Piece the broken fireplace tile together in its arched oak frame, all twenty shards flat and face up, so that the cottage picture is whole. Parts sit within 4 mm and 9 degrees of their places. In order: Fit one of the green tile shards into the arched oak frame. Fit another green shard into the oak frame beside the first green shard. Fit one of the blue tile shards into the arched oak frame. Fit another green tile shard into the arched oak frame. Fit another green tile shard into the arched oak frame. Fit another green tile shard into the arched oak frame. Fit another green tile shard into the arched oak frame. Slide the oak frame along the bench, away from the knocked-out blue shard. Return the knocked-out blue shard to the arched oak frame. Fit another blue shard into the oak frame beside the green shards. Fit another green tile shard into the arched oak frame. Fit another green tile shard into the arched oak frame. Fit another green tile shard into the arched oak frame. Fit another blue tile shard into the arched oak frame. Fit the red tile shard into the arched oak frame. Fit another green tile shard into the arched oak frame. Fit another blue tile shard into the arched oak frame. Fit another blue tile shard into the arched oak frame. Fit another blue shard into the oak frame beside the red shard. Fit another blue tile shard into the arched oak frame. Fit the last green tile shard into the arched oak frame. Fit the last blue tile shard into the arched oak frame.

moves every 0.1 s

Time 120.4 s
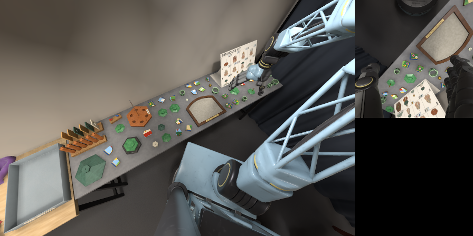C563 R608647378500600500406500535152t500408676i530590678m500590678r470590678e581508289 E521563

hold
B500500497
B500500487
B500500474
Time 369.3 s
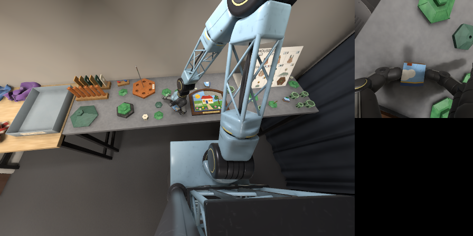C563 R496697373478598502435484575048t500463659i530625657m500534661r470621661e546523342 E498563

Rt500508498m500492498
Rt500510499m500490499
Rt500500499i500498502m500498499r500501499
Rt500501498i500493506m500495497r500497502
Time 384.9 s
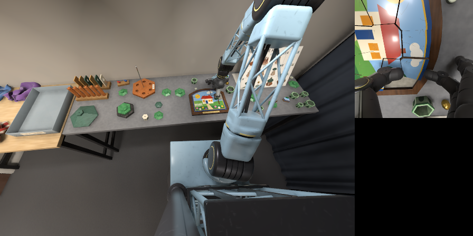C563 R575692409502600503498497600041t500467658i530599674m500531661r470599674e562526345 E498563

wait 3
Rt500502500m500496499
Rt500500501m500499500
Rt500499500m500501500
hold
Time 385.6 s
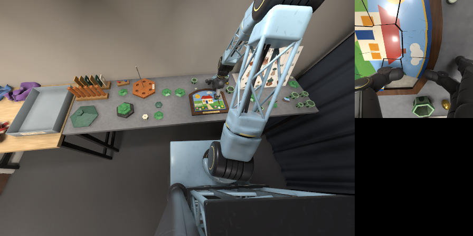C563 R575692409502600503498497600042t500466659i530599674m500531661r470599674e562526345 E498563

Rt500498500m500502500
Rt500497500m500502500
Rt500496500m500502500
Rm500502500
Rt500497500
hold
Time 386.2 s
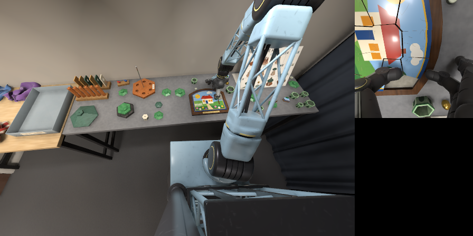C563 R575692409502600503498497600049t500462658i530599674m500534661r470599674e562526345 E498563

R500499500
R500496500
R500491500t500501500i500506497r500506497
R500487500i500516491r500514492
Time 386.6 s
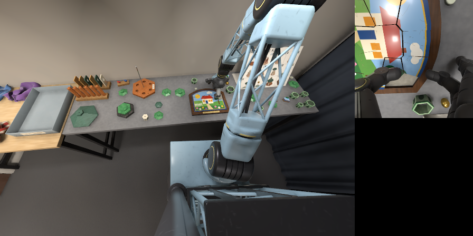C563 R575690409502600503498497600049t500462658i530602672m500535661r470602673e562525344 E498563

R502488503499502501500t500502500i500519488r500519488
R505492508497505502500i500517489m500499499r500517488
R512495521494512504500i500511492r500512491
R522493537490521507500i500506495r500507494
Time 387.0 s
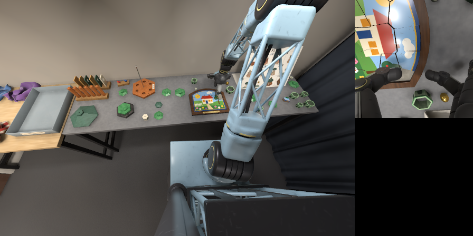C563 R578686414499600497510503599047t500463658i530623659m500534660r470622659e564526344 E498563

R529490549488527510500i500503497
R532489553488529512500r500502498
R530490549490528512500i500505496
R522493535494521510500i500505496
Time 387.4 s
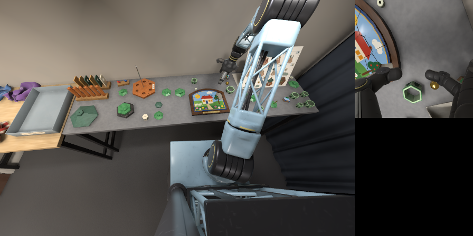C563 R589682434480597485545522586047t500464658i530623659m500534660r470624657e574540357 E498563

R512497520497513506500
R504498507499506503500
hold
R501500500
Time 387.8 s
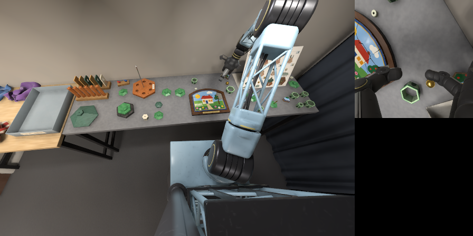C563 R591681437475596485551526582047t500464658i530624658m500534660r470624657e578545360 E498563

hold
hold
R500501500
R500508501
R499515502
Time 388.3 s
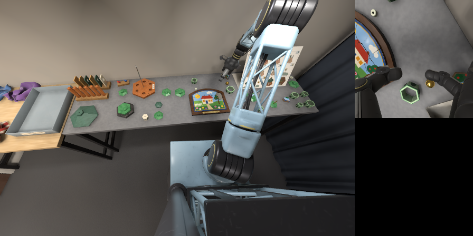C563 R591682437475596486551526582047t500464658i530624658m500534660r470624657e579546361 E498563

R499518501
R500515500
R500511500
R500509500
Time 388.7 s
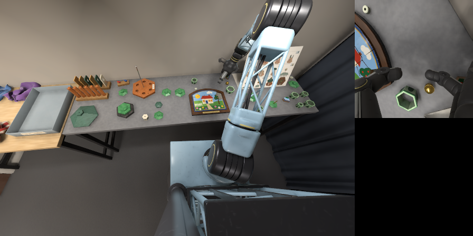C563 R591688438475596486551525583047t500464658i530624658m500534660r470625657e579549363 E498563

R499508499
R497506498r500499501
R490505494
R483504491
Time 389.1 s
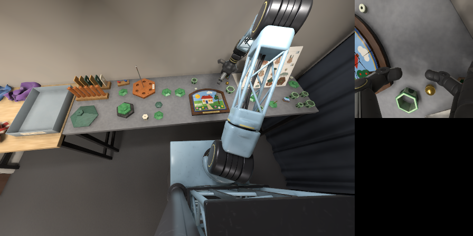C563 R590689437477597488552523583047t500464658i530624658m500534660r470629653e578547362 E498563

R476502488r500496504
R472502485r500495505
R470502484r500494506
R470501484r500492508
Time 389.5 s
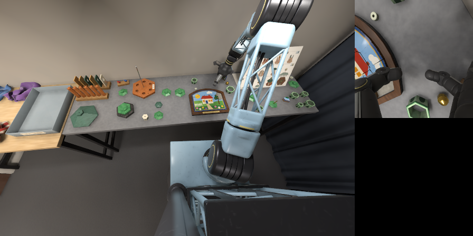C563 R580689432476596488551523583047t500464658i530624658m500534660r470631650e574543360 E498563

R469501484r500491509
R470502484r500490510
R470502484
R470502483
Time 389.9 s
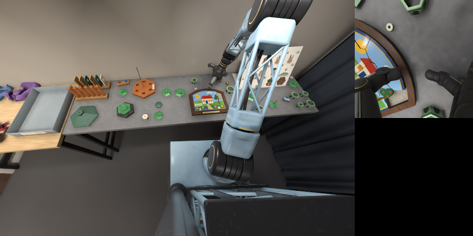C563 R569689426477596488551523583047t500464658i530624658m500534660r470630652e568538357 E498563

R473502485r500490509
R478502488r500490510
R485502492r500489510
R491502495r500488511
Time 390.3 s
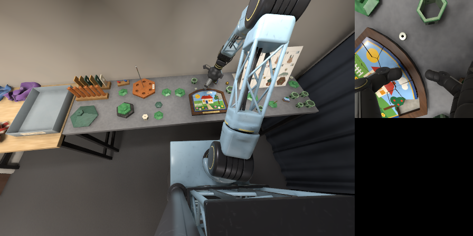C563 R560689421477597488551523583047t500464658i530624658m500534660r470628654e564535355 E498563

R495500496
R497497498r500490509
R498492498r500490508
R499487499r500490508
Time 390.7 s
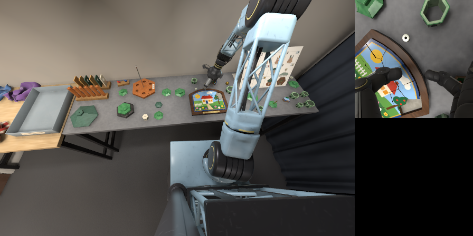C563 R559687420476596487551524583047t500464658i530624658m500534660r470620661e564534353 E498563

R500483499r500491506
R500483500r500504496
R500489500r500510492
R500496500
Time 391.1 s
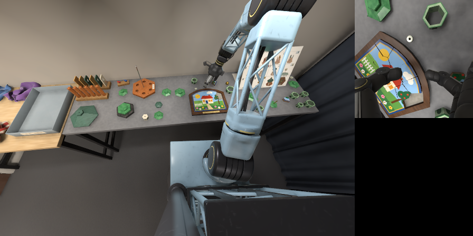C563 R559681420475596486551525582047t500464658i530624658m500534660r470619662e564532351 E498563

Rr500506495
R500500500
R500499500
R500497500
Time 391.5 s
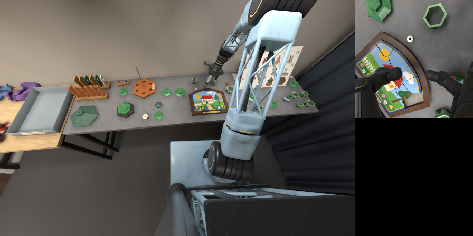C563 R559681420475596486551526582047t500464658i530624658m500534660r470624657e564532351 E498563

R500494500
R500491500
R500490500t500501500i500501499m500498500
R501493501501496499500t500504500m500496500
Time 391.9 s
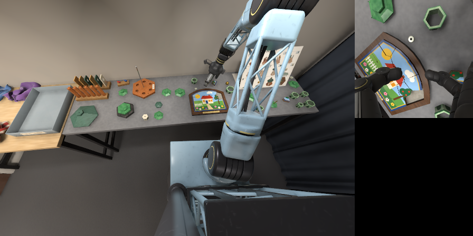C563 R559677420475596486550526583046t500464658i530623658m500533660r470624657e564530349 E498563

R503499503502490498500
R507504508505477496500
R512508513508466494500t500502499
R516510517510460494500i500503497
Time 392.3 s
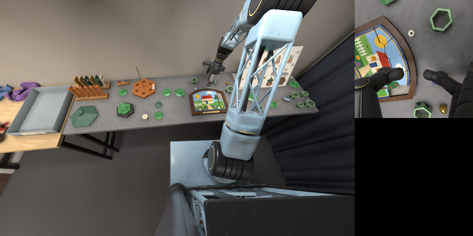C563 R563679424486598487518516597039t500467658i530623659m500530660r470624657e563531350 E498563

R519512517511459495500t500501500
R520512518512458497500
R521511518513457499500
R521512519514457501500
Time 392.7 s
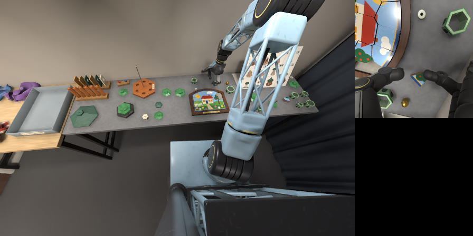C563 R571684432494600498459500591038t500468658i530623659m500530660r470625657e569533352 E498563

R521512518513458503500
R519511516512460505500
R517509515511463506500
R513507510508473505500
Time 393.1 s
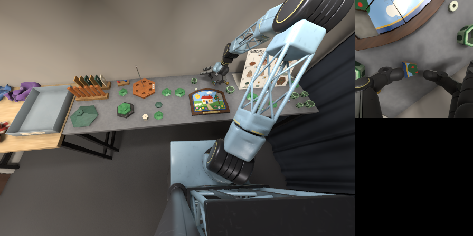C563 R578688439486599508418484555038t500468658i530623659m500530660r470625657e588539351 E498563

R508504506505483504500
R502501502502492502500
hold
hold
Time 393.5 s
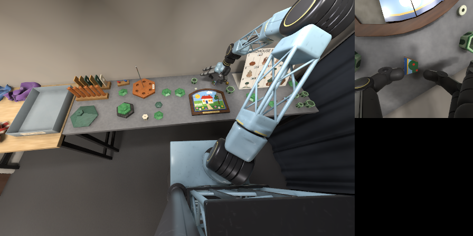C563 R580689440483598509413481545038t500468658i530623659m500530660r470625657e595542350 E498563

hold
R499507499
R498514499
R499518499
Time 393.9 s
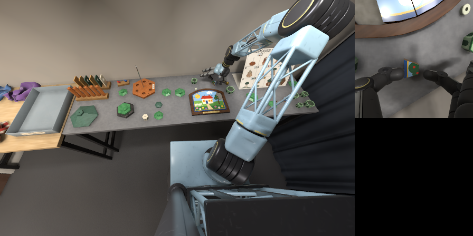C563 R579693440483598509413481545038t500468658i530623659m500530660r470625657e595543351 E498563

R500515500
R500510500
R500507500
R500504500
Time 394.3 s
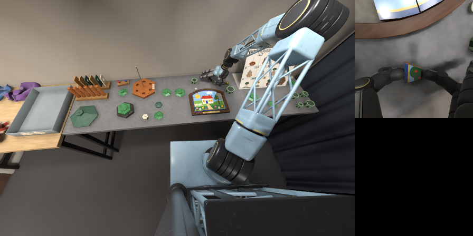C563 R579697440483598509413481545038t500468658i530623659m500530660r470625657e596546353 E498563

hold
hold
Rt500503500i500502498m500497500
Rt500507500m500493500
Rt500510500m500490500
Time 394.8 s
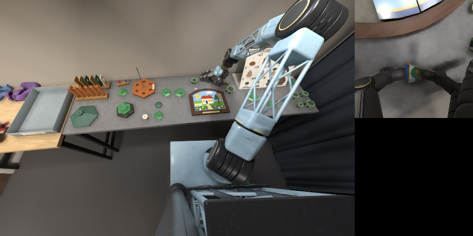C563 R579697440483598509413481545031t500472658i530622660m500526660r470625657e596546353 E498563

Rt500504500m500497500
Rt500499498i500502498m500498498r500498502
Rt500500497i500497502m500496497r500493506
R500500500t500500498i500494505r500493506
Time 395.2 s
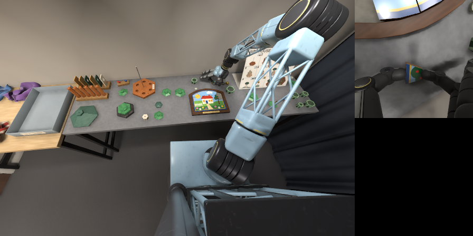C563 R579697440483598509413481545030t500472657i530617663m500525659r470621660e596546353 E498563

R500496499t500503499i500494504m500495499r500492506
R500493500i500497502r500492506
R500490500i500498501r500492506
R500488500i500501499r500492505
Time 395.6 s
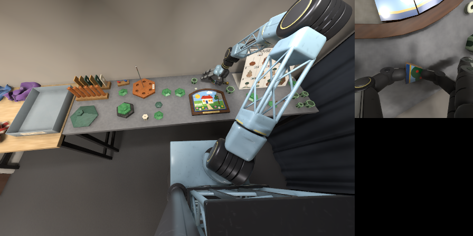C563 R579694440483598509413481545030t500472658i530608670m500525660r470611667e596545352 E498563

R500485500m500495498r500492505
R500487500i500504497r500493504
Ri500504497r500493504
hold
